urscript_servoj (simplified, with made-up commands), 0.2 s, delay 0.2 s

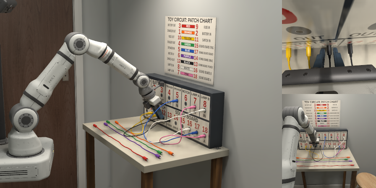R joints -17 33 94 5 24 -9, 709 202 63, 47 18 -87, 36 -93 0, 22. Torso joints 359. Base. Camera 327 -1771 592, 14 97 -20, 99 -14 1
servoj([-0.2892, 0.5677, 1.6362, 0.0910, 0.4174, -0.1556])
rq_move(205)
set_torso([0.359])
set_base([0.000, 0.000, 0.0000])

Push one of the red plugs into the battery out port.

servoj([-0.2582, 0.4433, 1.6814, 0.3218, 0.5387, -0.5674])
